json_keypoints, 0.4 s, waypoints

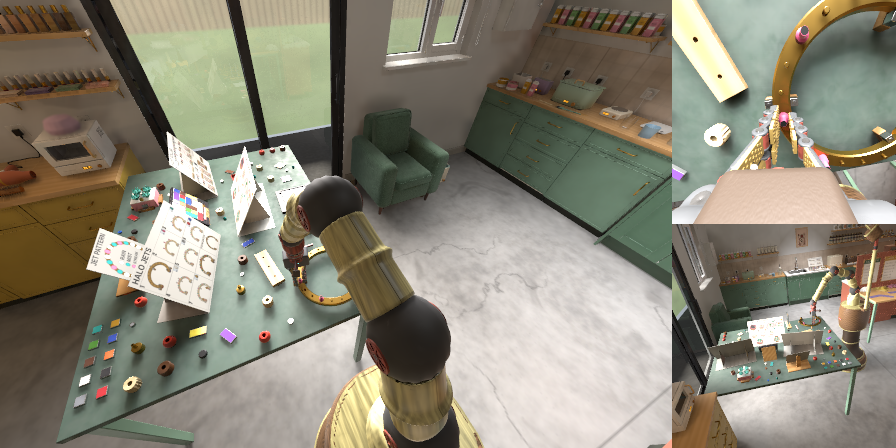R 606 72 69, 1 0 -100, -22 -98 0, 14. Base. Camera 52 160 950, 64 -29 -72, -41 -91 0
{"arm": {"points": [604.4, 72.0, 188.6, 609.3, 88.5, 68.6, 601.8, 55.0, 68.6]}, "base": [0.0, 0.0, 0.000]}

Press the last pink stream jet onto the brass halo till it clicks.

{"arm": {"points": [603.2, 72.5, 171.3, 606.6, 82.0, 51.3, 602.2, 62.2, 51.3]}, "base": [-0.2, 0.0, 0.000]}
